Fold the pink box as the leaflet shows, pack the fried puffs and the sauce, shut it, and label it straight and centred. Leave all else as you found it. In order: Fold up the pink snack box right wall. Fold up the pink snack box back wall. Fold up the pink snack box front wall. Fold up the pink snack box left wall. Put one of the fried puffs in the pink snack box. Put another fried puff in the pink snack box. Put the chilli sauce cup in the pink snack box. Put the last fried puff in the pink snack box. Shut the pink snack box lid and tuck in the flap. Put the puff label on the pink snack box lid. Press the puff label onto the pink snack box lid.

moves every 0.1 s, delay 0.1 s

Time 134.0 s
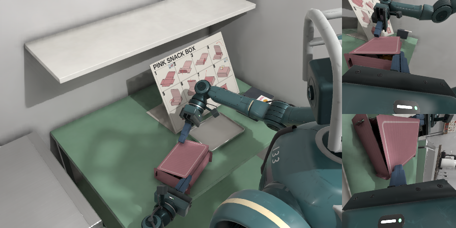C540 R509715466458559431470419450000e588676456 L515716425551500586586504449000e505702307

hold
hold
L501502499495500490513
R500505500 L501500498490500482500
R500506499 L500499499493500487500
L499497500
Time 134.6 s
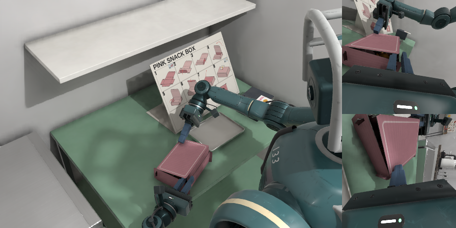C540 R508715466458558431470419450000e588676456 L515716425551500586585487450013e504701306

hold
L499497499
L497498495
L494499489
L491500485
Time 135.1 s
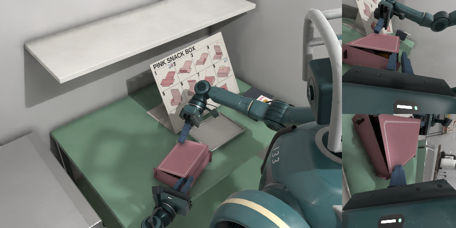C540 R508715466458558430470419450000e588676456 L514715423551500586585485450014e504701305

R501506500 L489499482
L487498477
L486497475500500500500
L492499485
R500504500 L497500496
